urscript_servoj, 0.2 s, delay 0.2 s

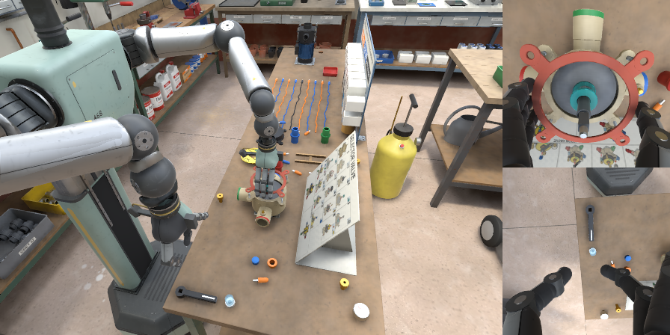R joints 123 56 -123 121 -76 13 60, 453 -300 291, 1 1 -100, -1 100 1, 36, tips 0 -28 145, 23 99 133, 0 26 147, -23 101 131. L joints 96 19 -118 84 -65 7 64, 575 117 148, 1 1 -100, 3 100 1, 126, tips 0 72 146, 23 -70 147, 0 -74 146, -23 -70 148. Torso joints 819. Base. Camera 722 -619 857, -21 73 -65, 97 23 -5
servoj([2.1493, 0.9793, -2.1461, 2.1103, -1.3339, 0.2190, 1.0544]) # right
rq_move(182) # right
set_thumb([0.000, -0.028, 0.145]) # right
set_index([0.023, 0.099, 0.133]) # right
set_middle([0.000, 0.026, 0.147]) # right
set_ring([-0.023, 0.101, 0.131]) # right
servoj([1.6762, 0.3240, -2.0603, 1.4578, -1.1314, 0.1284, 1.1115]) # left
rq_move(0) # left
set_thumb([0.000, 0.072, 0.146]) # left
set_index([0.023, -0.070, 0.147]) # left
set_middle([0.000, -0.074, 0.146]) # left
set_ring([-0.023, -0.070, 0.148]) # left
set_torso([0.819])
set_base([0.000, 0.000, 0.0000])

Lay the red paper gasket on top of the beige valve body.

set_index([0.023, 0.103, 0.129]) # right
set_middle([0.000, 0.027, 0.147]) # right
set_ring([-0.023, 0.103, 0.129]) # right
servoj([1.6548, 0.3214, -2.0643, 1.4419, -1.1125, 0.1168, 1.1019]) # left
rq_move(25) # left
set_thumb([0.000, 0.065, 0.149]) # left
set_index([0.023, -0.067, 0.148]) # left
set_middle([0.000, -0.070, 0.147]) # left
set_ring([-0.023, -0.068, 0.149]) # left
set_base([0.000, 0.000, -0.0003])
